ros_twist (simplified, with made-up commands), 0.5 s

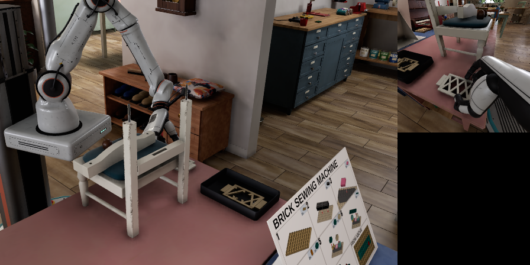R 516 50 756, 55 -15 -82, -27 -96 0, 37, tips 29 30 164, 21 114 165, 9 63 94, -14 59 84, -31 58 76. Base. Camera 955 -1099 1460, -26 86 -44, 95 31 5

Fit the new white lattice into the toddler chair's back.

twist: {linear: {x: 0.001, y: 0.000, z: 0.027}, angular: {x: 0.00, y: 0.00, z: 0.00}}
gripper: {position: 0.022}
thumb: {thumb_x: -0.001, thumb_y: 0.006, thumb_z: -0.003}
index: {index_x: 0.001, index_y: -0.005, index_z: -0.004}
middle: {middle_x: 0.000, middle_y: 0.000, middle_z: -0.005}
ring: {ring_x: -0.001, ring_y: 0.001, ring_z: -0.005}
little: {little_x: -0.001, little_y: 0.002, little_z: -0.004}
cmd_vel: {linear: {x: 0.000, y: 0.000}, angular: {z: 0.000}}
